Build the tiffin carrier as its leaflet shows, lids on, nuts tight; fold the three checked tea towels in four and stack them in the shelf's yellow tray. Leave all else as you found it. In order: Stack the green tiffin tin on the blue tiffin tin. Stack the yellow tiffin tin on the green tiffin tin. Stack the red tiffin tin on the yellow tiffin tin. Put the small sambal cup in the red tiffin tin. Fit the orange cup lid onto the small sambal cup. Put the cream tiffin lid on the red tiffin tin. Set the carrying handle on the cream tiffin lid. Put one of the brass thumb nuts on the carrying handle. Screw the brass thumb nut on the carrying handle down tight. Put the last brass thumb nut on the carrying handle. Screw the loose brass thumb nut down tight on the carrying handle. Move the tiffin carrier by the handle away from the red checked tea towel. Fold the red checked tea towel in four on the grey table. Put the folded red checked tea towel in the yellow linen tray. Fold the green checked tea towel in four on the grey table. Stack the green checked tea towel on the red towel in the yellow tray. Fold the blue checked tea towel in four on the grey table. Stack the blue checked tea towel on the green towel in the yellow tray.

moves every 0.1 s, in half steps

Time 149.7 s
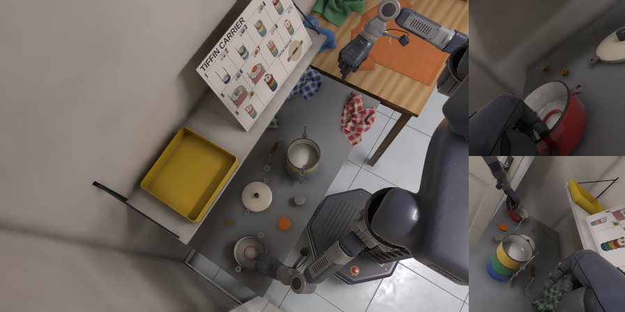C569 R564778424490599491425486435025t515520624i515574625m506544574r490540566l478539560e653750416 L480861271478597512586525456000t515466624i516443626m506457574r490460566l479461560e566780289

Lt500495500i501506500
Lt500495500i501504499
Lt500498500
Lt500493497i501508497r500500499l500500499
Lt501485494i502513495m500500497r500500497l500500497
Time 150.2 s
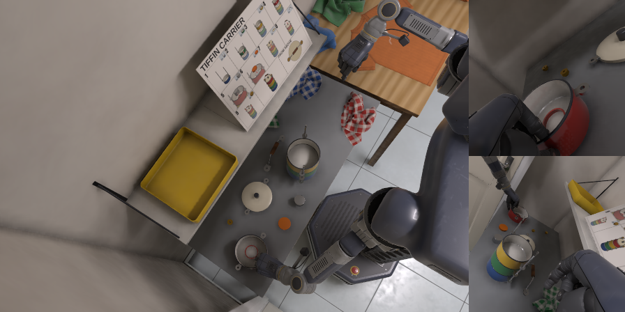C569 R564778424490599491425486435025t515520624i515574625m506544574r490540566l478539560e653750416 L480861271478597512586525456000t515465625i517449625m506457574r490460566l479461560e566780289

Lt502479492i503516493
Li502513494m500500497r500500497
Lt503481493i502512495m500500497r500500497l501500497
Lm500500497r500500497
R503500497 Lt504480493m500500497r500500497
